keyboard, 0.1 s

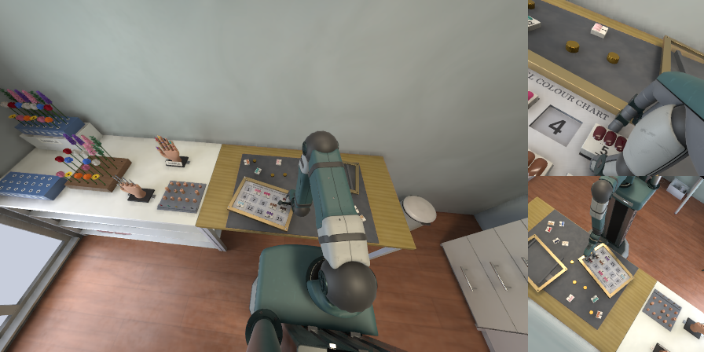R 129 927 462, -31 94 12, 35 0 94, 18, tips 15 24 125, 16 69 125, 6 45 62. Base. Camera 967, 0 83 56, 100 0 0

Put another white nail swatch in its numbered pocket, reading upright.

> f1 x15
